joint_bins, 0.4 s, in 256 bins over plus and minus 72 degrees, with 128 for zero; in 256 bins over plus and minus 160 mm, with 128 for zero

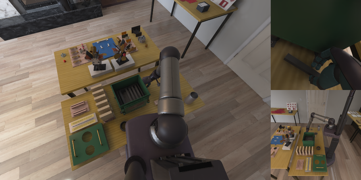R joints 14 87 -3 68 -127 -51 31, 527 -26 24, 0 0 -100, 1 100 0, 20, tips 14 29 125, 23 65 125, 6 65 125, -10 40 66, -21 39 59. Torso joints 835. Base. Camera 7 144 981, 46 -7 -88, -14 -99 0

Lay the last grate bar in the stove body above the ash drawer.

128 128 128 128 128 128 128 37 129 132 128 128 125 128 128 124 128 128 128 128 128 128 128 128 128 128 128
